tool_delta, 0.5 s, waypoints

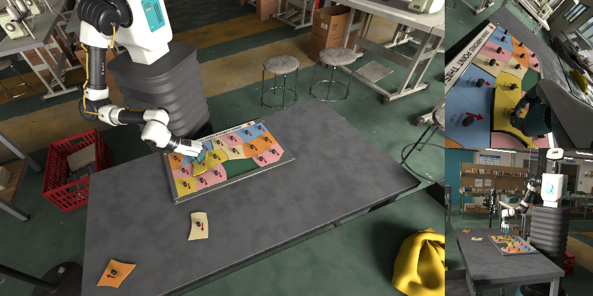R -186 696 603, 9 100 -3, 99 -8 13, 0, tips 15 37 125, 15 60 126, 7 44 66, -10 41 58, -22 41 53. Base. Camera 737, -9 72 69, 99 13 0

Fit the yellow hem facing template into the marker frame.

R503497509503501500499t500508498i501492498m500500500r500500500l501500500
